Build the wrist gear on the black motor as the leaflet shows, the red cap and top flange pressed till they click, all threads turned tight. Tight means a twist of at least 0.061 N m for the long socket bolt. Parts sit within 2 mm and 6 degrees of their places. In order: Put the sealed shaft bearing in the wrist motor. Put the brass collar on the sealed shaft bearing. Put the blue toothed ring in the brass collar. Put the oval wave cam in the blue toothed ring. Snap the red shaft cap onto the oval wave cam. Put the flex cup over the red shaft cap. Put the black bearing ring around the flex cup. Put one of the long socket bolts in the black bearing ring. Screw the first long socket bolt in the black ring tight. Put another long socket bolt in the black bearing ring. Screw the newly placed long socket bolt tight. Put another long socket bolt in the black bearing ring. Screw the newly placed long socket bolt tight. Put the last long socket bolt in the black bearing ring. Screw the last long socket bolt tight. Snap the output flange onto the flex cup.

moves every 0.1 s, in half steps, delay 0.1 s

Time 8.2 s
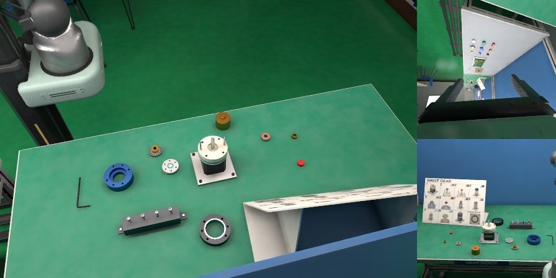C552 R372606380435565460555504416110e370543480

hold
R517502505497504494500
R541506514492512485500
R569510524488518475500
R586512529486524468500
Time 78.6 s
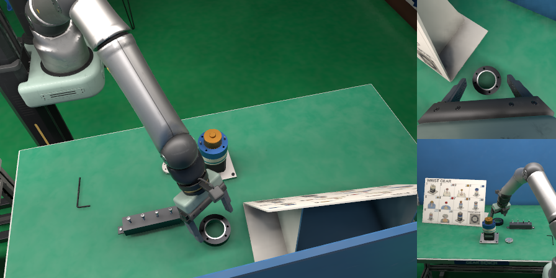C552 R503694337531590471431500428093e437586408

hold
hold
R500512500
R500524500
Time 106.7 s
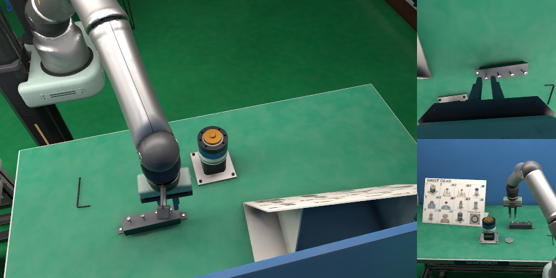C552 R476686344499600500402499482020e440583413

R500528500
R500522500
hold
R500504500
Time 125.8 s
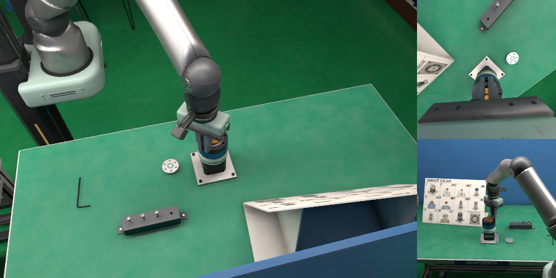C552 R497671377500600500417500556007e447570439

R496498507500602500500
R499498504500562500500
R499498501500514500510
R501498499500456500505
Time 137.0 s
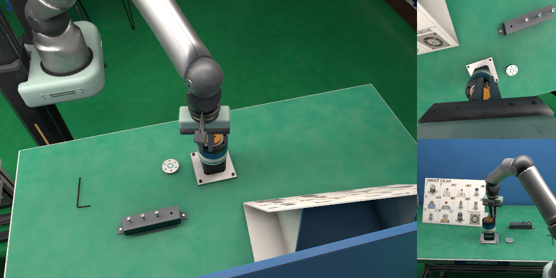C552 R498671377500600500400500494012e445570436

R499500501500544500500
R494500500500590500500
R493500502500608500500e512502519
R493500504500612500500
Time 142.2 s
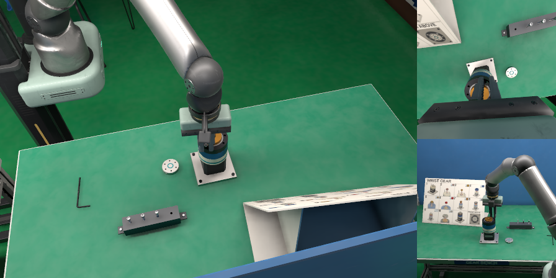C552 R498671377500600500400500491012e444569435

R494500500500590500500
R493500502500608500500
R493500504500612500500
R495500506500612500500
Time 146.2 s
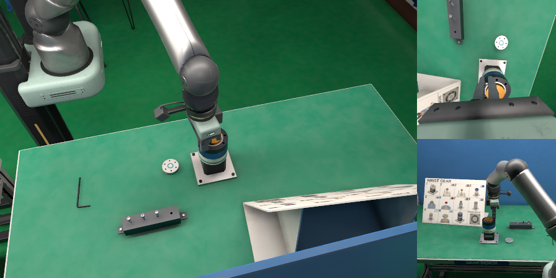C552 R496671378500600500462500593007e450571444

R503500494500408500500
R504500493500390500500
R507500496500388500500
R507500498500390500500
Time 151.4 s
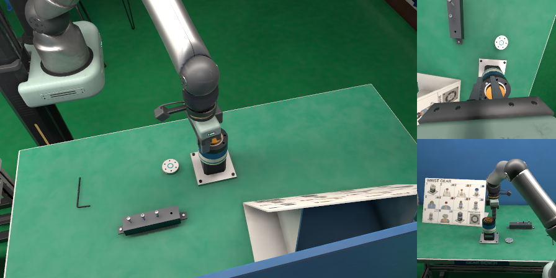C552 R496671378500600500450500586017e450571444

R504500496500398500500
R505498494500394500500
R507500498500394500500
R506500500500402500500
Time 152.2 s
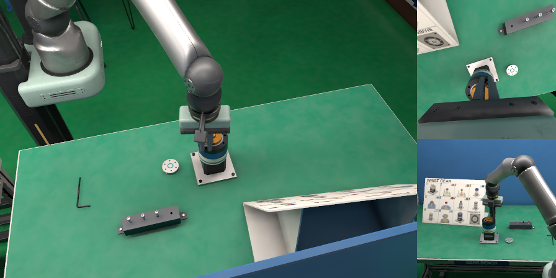C552 R498671377500600500400500504007e444569436

R494500503500598500500
R494500503500598500500
R496500504500598500500
R496500504500592500500
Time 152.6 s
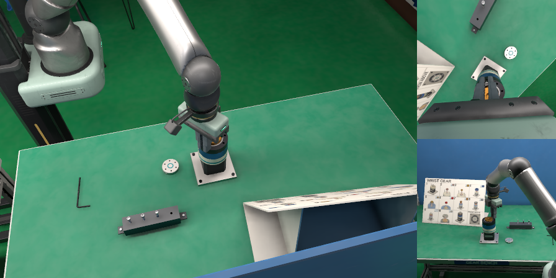C552 R497671378500600500429500570007e448570441

R497500503500556500500
R499500501500512500510
R501498499500460500505
R503498497500418500500
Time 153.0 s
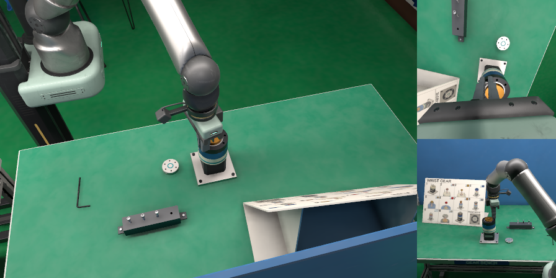C552 R497671378500600500451500587016e450571444

R503498494500404500500
R504500496500402500500
R506500497500400500500
R504500498500408500500
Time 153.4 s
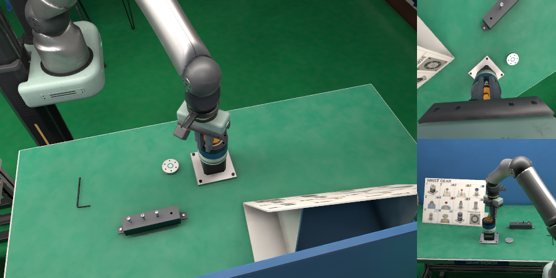C552 R497671377500600500405500532012e446570439

R503500500500444500500
R501500501500488500488
R499500501500540500500
R496500502500582500500
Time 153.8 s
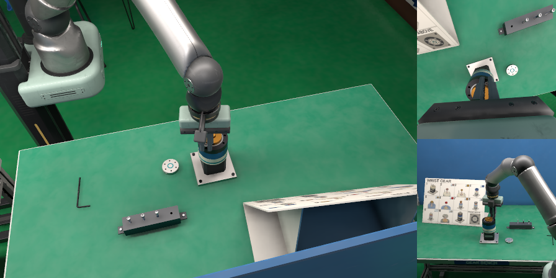C552 R498671377500600500400500504007e444569436

R494500503500596500500
R494500503500598500500
R496500504500600500500
R497500506500592500500
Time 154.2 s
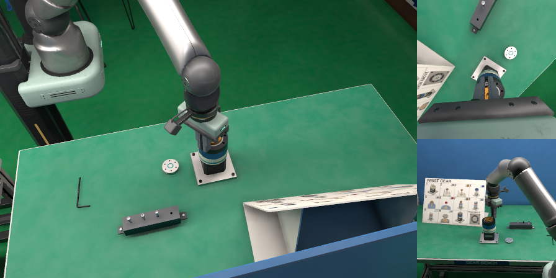C552 R497671378500600500429500570007e448570441

R499500504500556500500e506502508
R499500501500512500510
R501500499500460500505
R503500497500418500500
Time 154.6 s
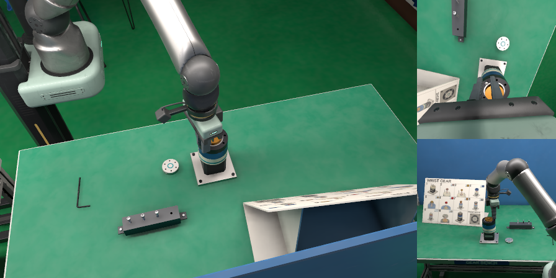C552 R496671378500600500451500587017e449571444

R504498496501402501500
R504498496501402501500
R506500497501402499500
R504500498501408499500
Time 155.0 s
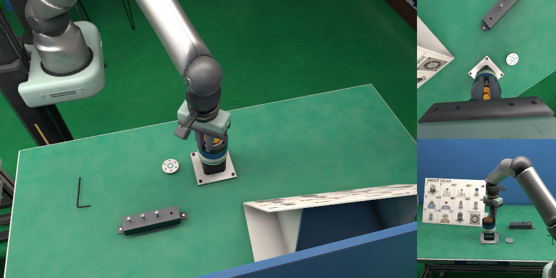C552 R497671377500600500405500532012e446570439

R503500500500444500500
R503500500500480500500
hold
hold
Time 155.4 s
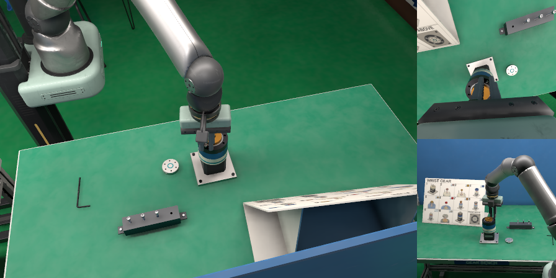C552 R498671377500600500400500496012e444569436

R500500500500502500488
hold
hold
R500500500
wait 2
R497500500500542500500
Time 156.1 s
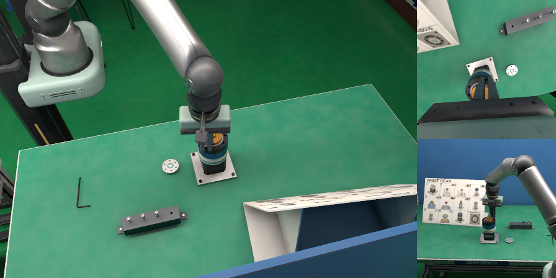C552 R498671377500600501400500497006e444569436

R496500502500578500500
R496500502499556501500
hold
R500500500500502500500
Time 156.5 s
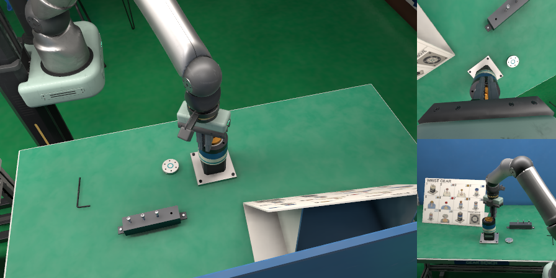C552 R497671377500600500406500534006e446570438

hold
R500500500500506500500
R499500501500542500500
R496500502500574500500
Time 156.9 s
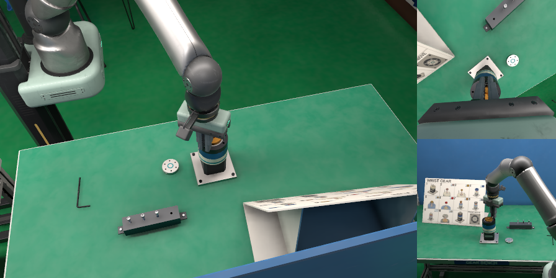C552 R497671377500600500407500537006e446570439

R497500503500554500500
hold
R500500500500502500500
hold
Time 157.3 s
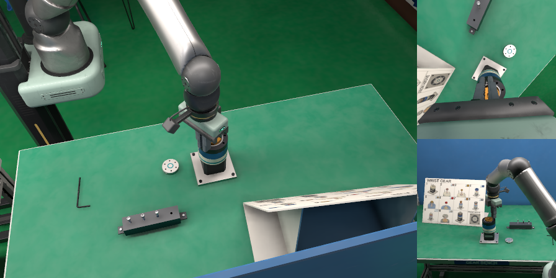C552 R497671378500600500426500568006e448570441

R499500501500506500500
R497500503500542500500
R497500503500574500500
R497500503500554500500
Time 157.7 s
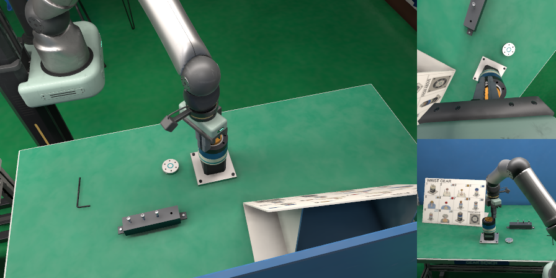C552 R497671378501600500443500582006e449571443

hold
hold
hold
R499500501500500500510
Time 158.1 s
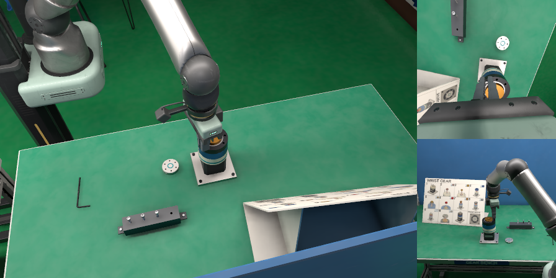C552 R497671378501600500457500590006e450571444

R499500501500500500506
hold
hold
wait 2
R503500497500458500500
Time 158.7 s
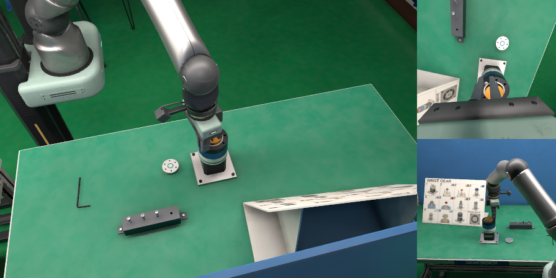C552 R496671378501600500457500590012e450571444

R504500496500416500500
R503500494500402500500
R506500497500400500500
R506500497500400500500
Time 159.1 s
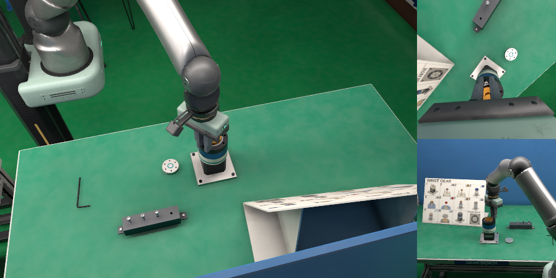C552 R497671377500600500413500549012e447570440

R504500498500408500500
R503500500500444500500
R500500500500488500488
R499500501500540500500
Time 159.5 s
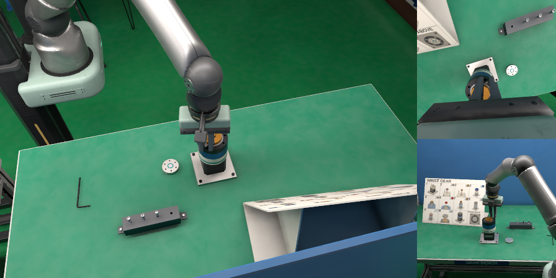C552 R498671377500600500400500498012e444569436

R496500502500582500500
R494500503500598500500
R494500503500600500500
R496500504500598500500
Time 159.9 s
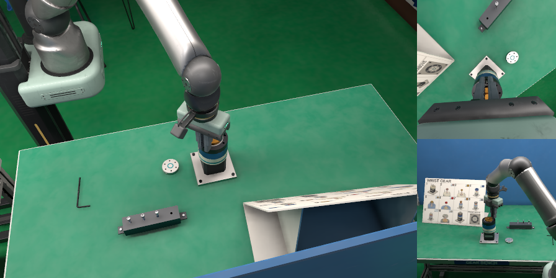C552 R497671377501600500417501555006e447570440

R496500504500592500500
R497500503501556501500
R499500501501512501510
R501500499500462500506
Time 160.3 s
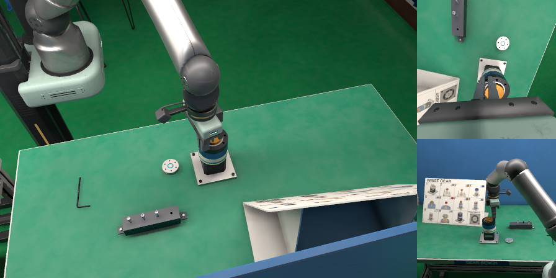C552 R497671378500600500456500590006e450571444

R503500497500422500500
R504500496500408500500
R503500497500406500500
R504500498500404500500e479494472
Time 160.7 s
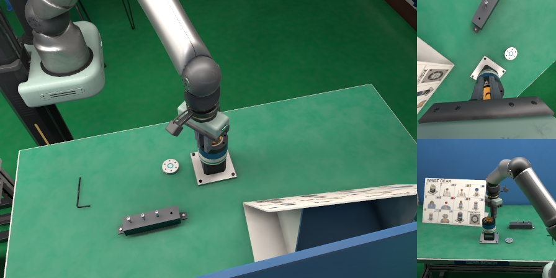C552 R497671378500600500414500552012e448570441

R504500498500412500500
R503500497500446500500
hold
R501500501
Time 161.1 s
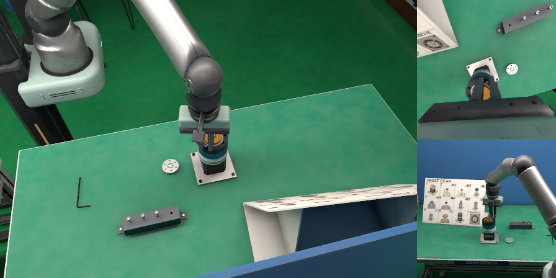C552 R498671377500600500400500502012e444569436

hold
R500500500500500500488
R500500500
hold
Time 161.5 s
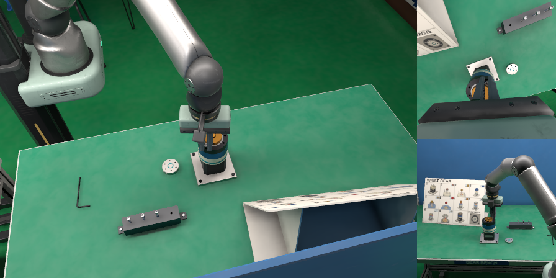C552 R498671377500600500400500502007e444569436

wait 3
R497500500500542500500
R496500502500576500500
R497500500500552500500
R499500501500516500500
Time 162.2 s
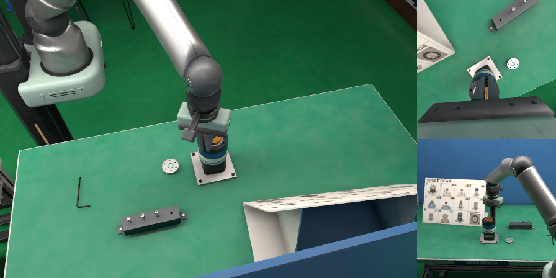C552 R498671377500600500405500531006e446570438

hold
hold
R497500500500542500500
R496500502500576500500
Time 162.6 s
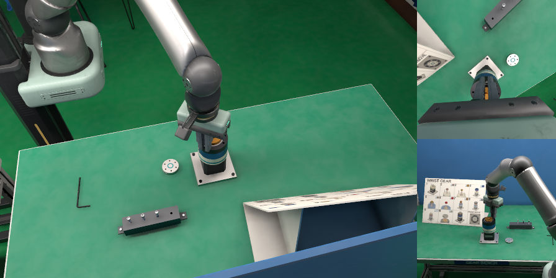C552 R497671377500600500407500538006e446570439

R497500503500554500500
R499500501
hold
hold
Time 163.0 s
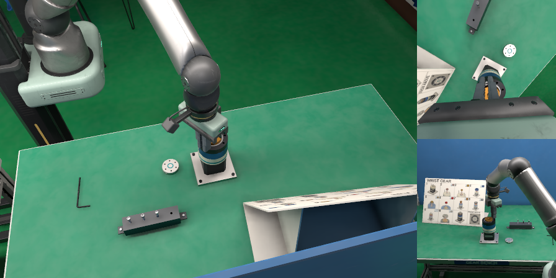C552 R497671378501600500427500569006e448570441

R497500503500542500500
R497500503500576500500
R497500503500554503500
hold
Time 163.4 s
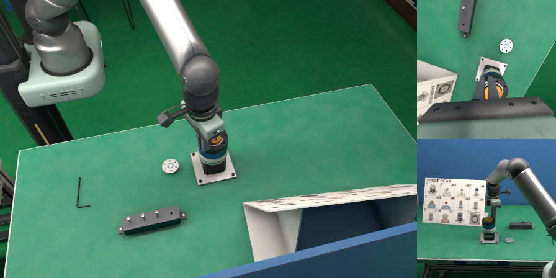C552 R497671378501600500454500589007e450571444

R499500501500504500500
hold
R499500501500500500510
R499500501500500500505
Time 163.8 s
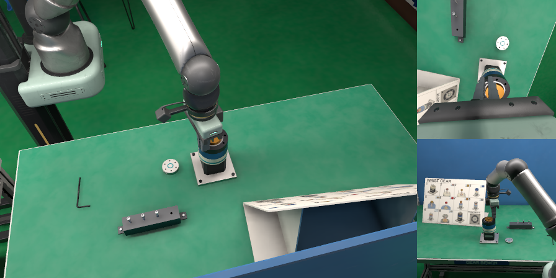C552 R497671378500600500457500590012e450571444

hold
hold
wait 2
R500478497500498500500
R497460494500494500500
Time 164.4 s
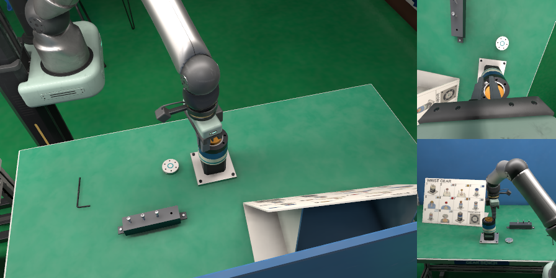C552 R496670378500600500457500590012e449570444

R490468488500486500500
R481488479500474500508
R471510467500460500500
R461524457500448500500
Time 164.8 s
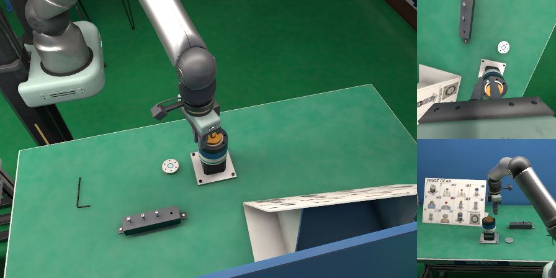C552 R494665375500600500447500585020e447568443

R458534452500442500500
R458536452500440500500
R456536453500440500500
R456534450500440500500
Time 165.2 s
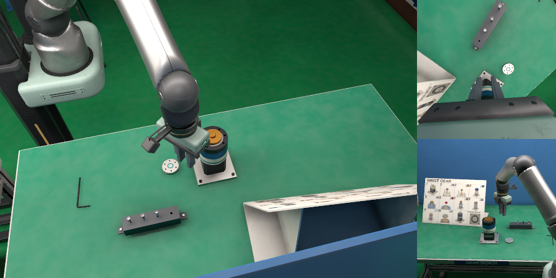C552 R485671365500600500416500555020e443570433

R456534450500440500500
R458534452500440500500
R456536453500440500500
R458534455500444500500
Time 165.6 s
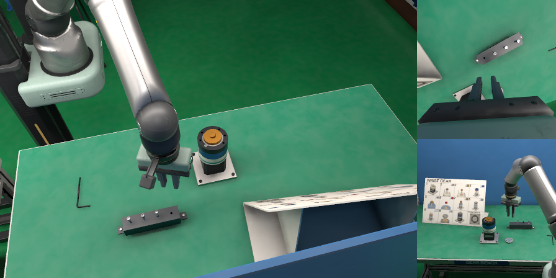C552 R475679354500600500401500511020e439574422

R466526463500456500500
R479518475500470500500
R488508489500484500500
R497502497
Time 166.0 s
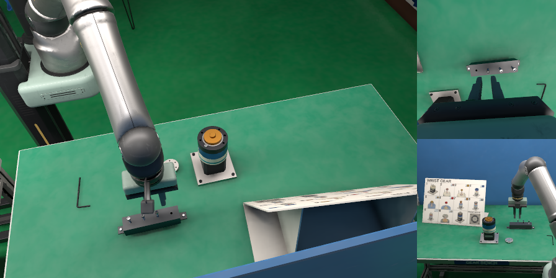C552 R468685346500600500403500476020e435577414

hold
hold
hold
R500514500
